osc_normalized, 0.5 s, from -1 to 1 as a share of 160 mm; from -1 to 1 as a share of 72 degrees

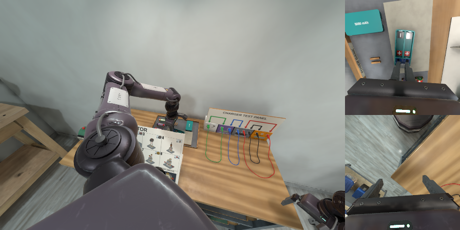R 563 -174 82, 0 0 -100, 0 100 0, 110. L 414 523 56, 0 0 -100, -86 -51 0, 12. Base. Head 55 43. Camera 103 71 705, 42 60 -68, 82 -57 0

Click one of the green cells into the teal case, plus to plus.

[0.000, 0.000, 0.000, 0.000, 0.000, 0.000, -1.00, 0.004, 0.001, -0.002, 0.000, 0.000, 0.000, 0.56, 0.000, 0.000, 0.000, 0.000, 0.000]
